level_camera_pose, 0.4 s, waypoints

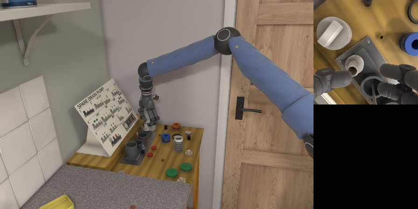R -81 704 1332, -1 100 0, 59 1 -81, 39, tips 0 -32 158, 15 29 160, -15 30 160. Base. Camera 795, -2 40 92, 100 4 0
R480676583499600500559501419039t500500500i500500500m500500500 B500500500

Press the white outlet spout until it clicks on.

R481682582500600500559500419038t500501500
